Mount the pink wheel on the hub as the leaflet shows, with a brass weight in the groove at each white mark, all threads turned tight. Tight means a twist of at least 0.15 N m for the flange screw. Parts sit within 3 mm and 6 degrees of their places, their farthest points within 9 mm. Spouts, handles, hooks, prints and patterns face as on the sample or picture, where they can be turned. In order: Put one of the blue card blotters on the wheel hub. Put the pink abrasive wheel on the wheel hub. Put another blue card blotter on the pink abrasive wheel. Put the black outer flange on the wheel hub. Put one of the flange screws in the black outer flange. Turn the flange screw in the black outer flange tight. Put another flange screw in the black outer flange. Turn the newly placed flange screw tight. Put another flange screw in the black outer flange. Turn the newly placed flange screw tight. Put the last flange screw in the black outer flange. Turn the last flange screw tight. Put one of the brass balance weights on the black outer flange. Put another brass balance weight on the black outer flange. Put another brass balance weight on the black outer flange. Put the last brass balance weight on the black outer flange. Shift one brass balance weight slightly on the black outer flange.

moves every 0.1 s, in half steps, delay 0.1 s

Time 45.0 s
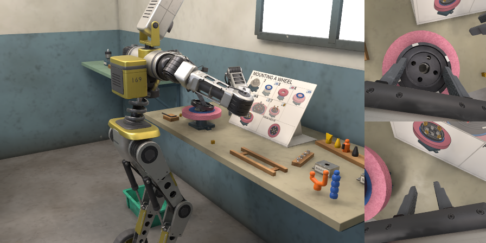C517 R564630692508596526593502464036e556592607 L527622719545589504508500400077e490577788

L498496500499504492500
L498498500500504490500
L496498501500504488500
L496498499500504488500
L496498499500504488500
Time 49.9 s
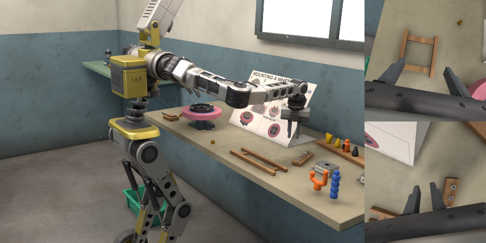C517 R619637629501600505593501463021e553582597 L518626780547585525549499413082e435571810

R544514455492500501500 L477524544501484504500
R525510476 L488520524501490504500
R511506492 L496510511
hold
hold
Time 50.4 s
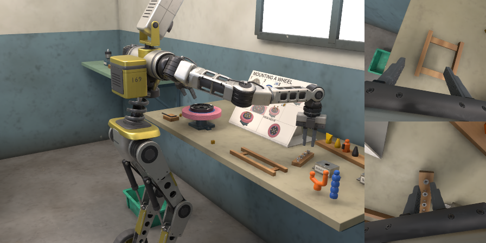C517 R629640618500600501593501463021e558583605 L512632791540587530560500420082e428572810

hold
hold
R502504500
R502512500
R504520501
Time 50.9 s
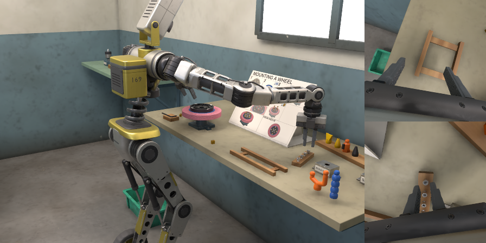C517 R630640618500600500593500463021e558583606 L512631791540587530560500420082e428572810

R504526501
R502522500
R500516500
R500510502
R500506500
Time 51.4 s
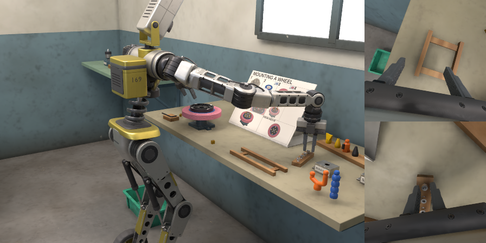C517 R630646618500600500593500463021e559585608 L512631791540587530560500420082e428572810

hold
hold
hold
R500500500500500498479
hold
hold
